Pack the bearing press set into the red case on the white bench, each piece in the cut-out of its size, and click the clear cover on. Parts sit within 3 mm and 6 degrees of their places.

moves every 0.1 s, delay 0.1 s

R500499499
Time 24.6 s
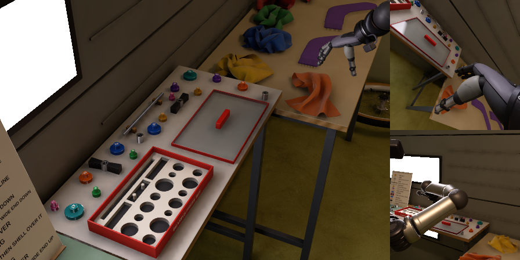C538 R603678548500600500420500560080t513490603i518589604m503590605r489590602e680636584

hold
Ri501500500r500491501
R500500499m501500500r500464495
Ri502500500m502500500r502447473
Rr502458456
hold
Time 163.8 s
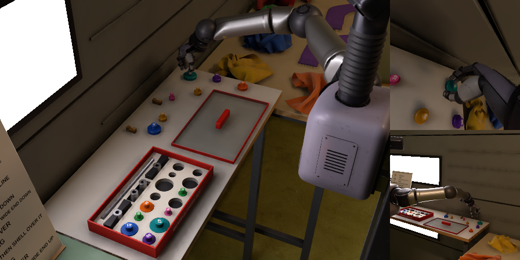C538 R499714607500600499450501586027t513519604i520559605m505559606r492534556e579651561

R504511519501508500500
R502507508
hold
hold
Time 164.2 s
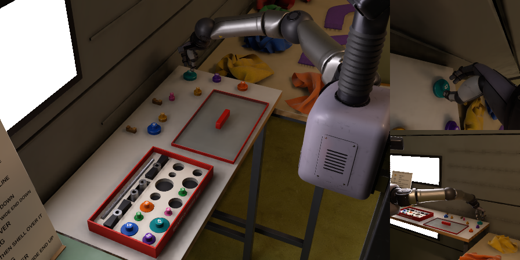C538 R501718617500600500460500592027t513519604i520559605m505559606r492534556e574654560

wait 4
R500498498
hold
hold
hold
R500505499
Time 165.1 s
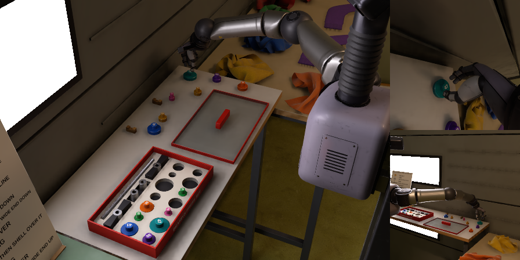C538 R501718617500600500460500592027t513519604i520559605m505559606r492534556e574654560

R500512499
R500515499
R500513499
R500508499
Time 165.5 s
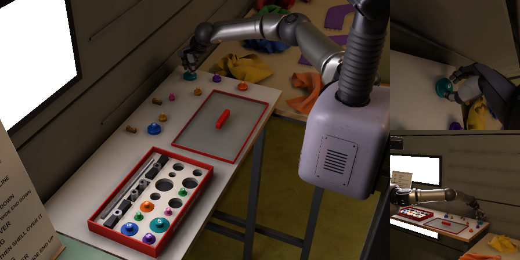C538 R501722617500600500460500592027t513519604i520559605m505559606r492534556e573656559

hold
hold
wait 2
Rt500504500i500495500m500494500
hold
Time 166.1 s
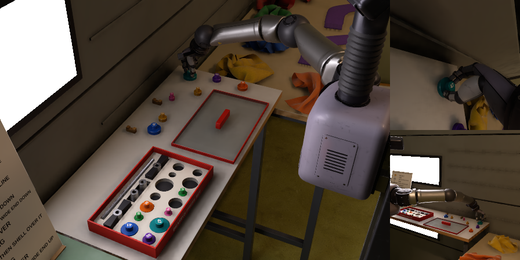C538 R500724617500600500460500592027t513519604i520559605m505559606r492534556e573657559

Rt500504500i500495500m500494500
Rt500504500i500495500m500494500
Ri500495500m500494499
Rt500499500i500494500m500499499
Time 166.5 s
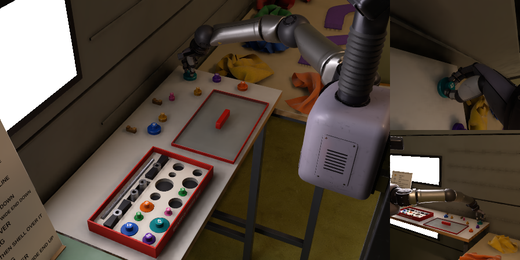C538 R500724617500600500460500592016t513524604i520553605m505553606r492534556e573657559

Ri500494500
Rt500504499i499499499m500497499
Rt501509498i499499499m500495499r500500498
Rt501507499i499500499m500496499
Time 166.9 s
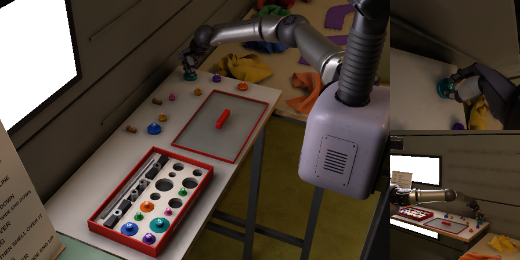C538 R500723617500600500460500592015t513522604i521549606m506551605r492534556e573657559

R500492499r500500497
R500481498t500506499i500498499
R499469489r500500498
R498462473r500500498
